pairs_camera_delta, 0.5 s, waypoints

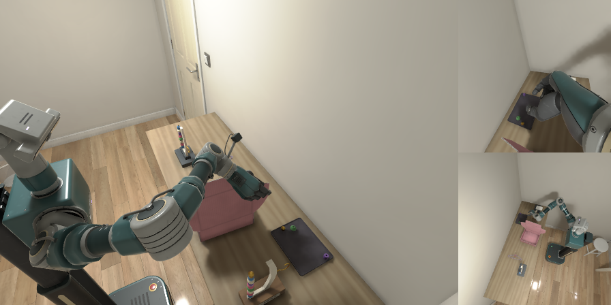R 122 120 834, 64 32 70, 48 55 -69, 14, tips 15 26 124, 15 68 125, 6 43 74, -10 40 66, -21 39 60. Base. Camera 1000, -4 -76 -65

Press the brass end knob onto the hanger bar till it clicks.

position x=+64 y=+118 z=+86 rotation rx=-2.4 ry=-16.9 rz=-12.9 thumb thumb_x=+0 thumb_y=+0 thumb_z=+0 index index_x=-1 index_y=+0 index_z=+0 middle middle_x=+0 middle_y=+0 middle_z=+0 ring ring_x=+0 ring_y=+0 ring_z=+0 little little_x=-1 little_y=+0 little_z=+0 | base forward=+0 left=+0 turn_left=+0.0
